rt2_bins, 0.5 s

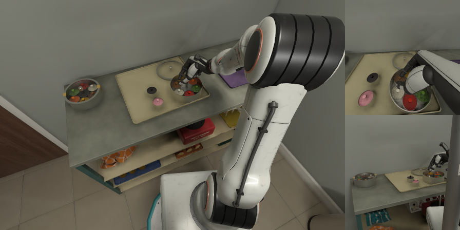R 654 56 110, -1 57 -82, 100 0 -1, 4, tips 22 47 177, 22 85 178, 9 60 102, -14 55 89, -30 56 81. Camera 13 150 716, 56 -4 -82, -8 -100 0

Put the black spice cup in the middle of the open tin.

0 136 208 125 127 127 168 245 128 128 128 128 129 128 128 128 129 128 129 131 128 128 130
